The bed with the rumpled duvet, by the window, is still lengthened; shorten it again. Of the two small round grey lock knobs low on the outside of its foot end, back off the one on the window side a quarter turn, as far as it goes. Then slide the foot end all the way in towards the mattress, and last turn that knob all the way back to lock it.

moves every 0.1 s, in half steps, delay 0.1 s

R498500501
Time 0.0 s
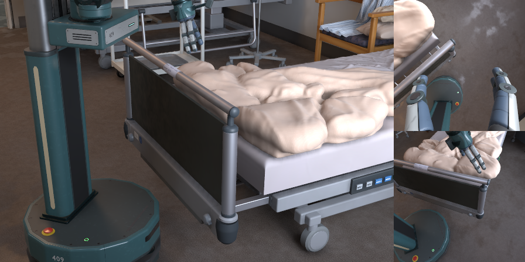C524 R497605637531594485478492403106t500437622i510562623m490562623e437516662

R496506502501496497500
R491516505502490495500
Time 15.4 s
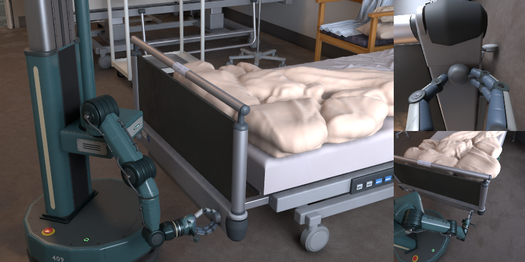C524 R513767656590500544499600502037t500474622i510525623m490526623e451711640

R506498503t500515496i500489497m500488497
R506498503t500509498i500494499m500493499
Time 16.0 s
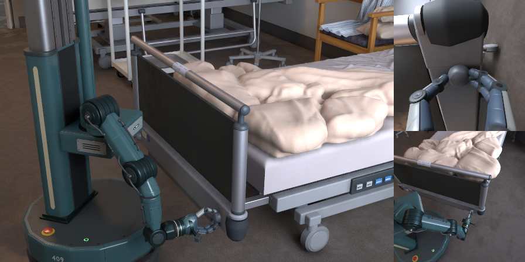C524 R514767656590500543499600503033t500475621i510522623m490523622e452711641

R527498513501500502500i500498500
R531498516504500503500
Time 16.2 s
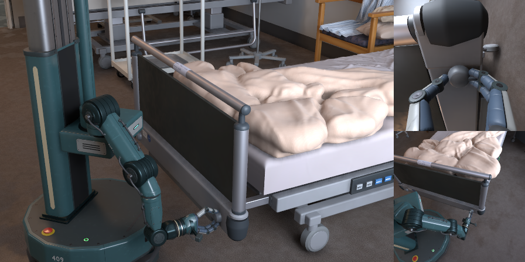C524 R515767657590500543498600503034t500475621i510523622m490524622e453711641

R532500517
R533500516504498503500
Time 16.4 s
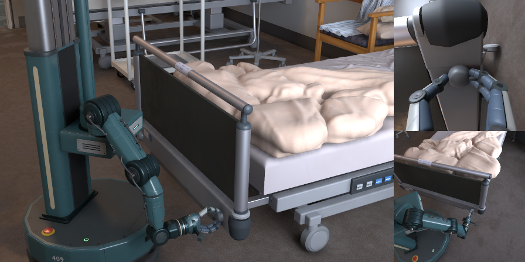C524 R517767658590500543498600505034t500475621i510523622m490524623e454711642

R534500518504498503500
R535500520504500503500t500505499
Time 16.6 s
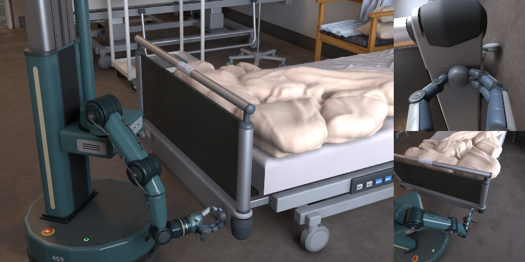C524 R519767658590500543497600506035t500474622i510523622m490524622e456711644

R535498520t500507499i500497500m500496500
R536498522t500508499i500496500m500495500
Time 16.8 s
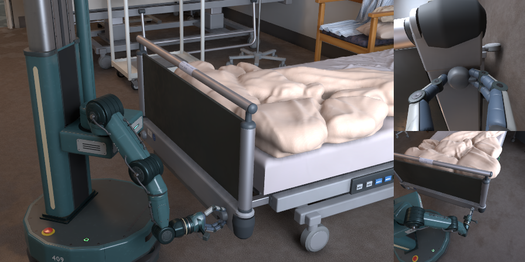C524 R522767660590500543496600507035t500474622i510523622m490524622e457711645

R535498520t500509498i500496499m500494499
R535498520t500510498i500495499
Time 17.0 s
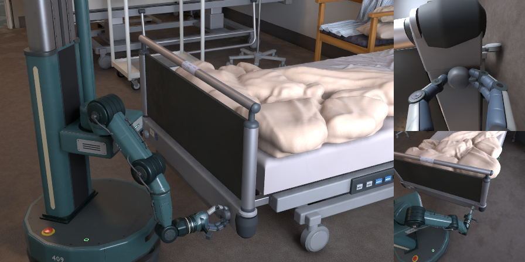C524 R524767661590500543496600507035t500474622i510523622m490524622e459712646

R535498520t500511498i500494499m500493499
R533498521t500512498i500493499m500492499
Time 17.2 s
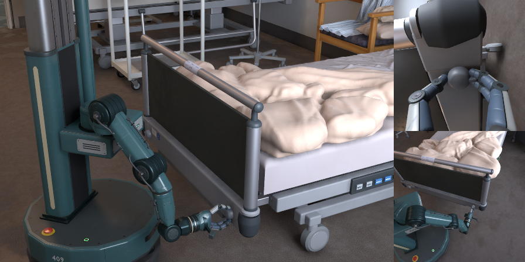C524 R527767662590500543496600507035t500474621i510523622m490524622e460712648

R533498519t500513497m500491499
R530498518t500514497i500492499m500490499
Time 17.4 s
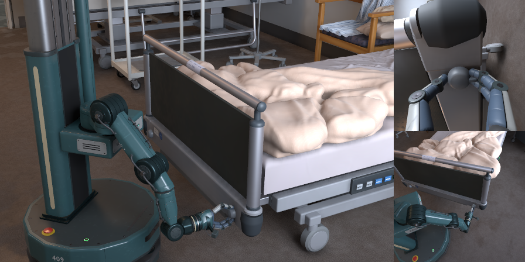C524 R529767663590500543497600507035t500474621i510523622m490524622e461712649

R529498517i500491498
R527500517t500515496i500490498m500489498
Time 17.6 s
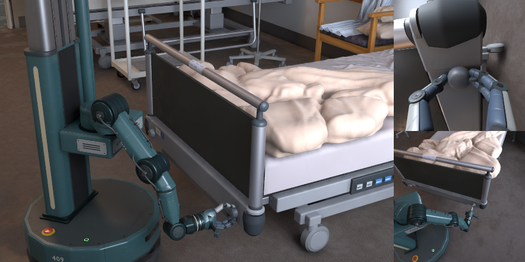C524 R531767664590500543496600507035t500474621i510522622m490524622e462713650

R526498516t500516496m500488498
R523498515
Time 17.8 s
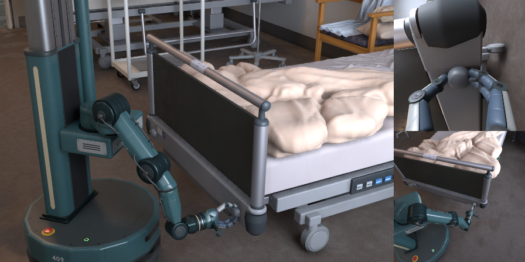C524 R532767665590500543496600507034t500474621i510522622m490524622e462713651

R523498515
hold
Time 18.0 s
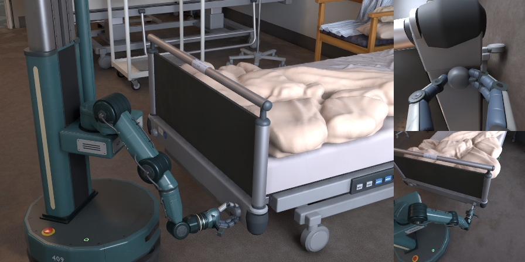C524 R533767665590500543497600507034t500474621i510522622m490524622e463714652

Rt500515496i500491498m500490498
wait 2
R506498503489498497500t500517496i500490498m500488498
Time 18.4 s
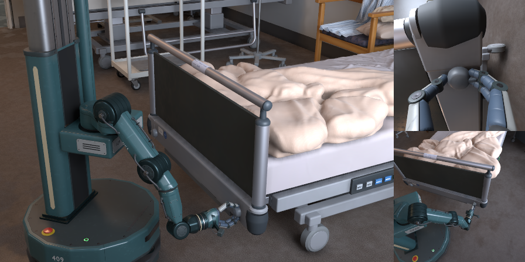C524 R533767665590500543497600507034t500474621i510522622m490524622e463714652

R495498494474498489500t500518495i500489498
R494498492446500474500t500519495m500487498
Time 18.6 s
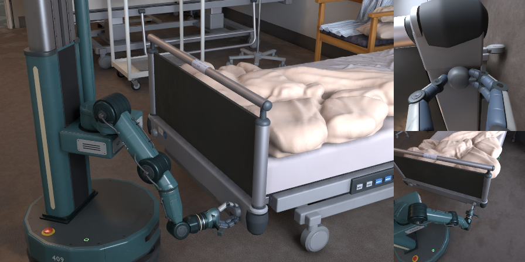C524 R533767665590500544500600499035t500474621i510523623m490523622e462713651

R498496492421502460500t500518495m500488497
R500494487405504452500t500516496i500489497m500492498
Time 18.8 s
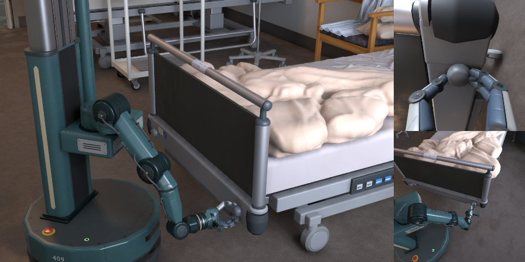C524 R532767666589501545513596474033t500475622i510524623m490520622e462714652

R504490482402504450500t500513497i500490498
R502488483399502449500t500509498i500492498m500497499e478504496
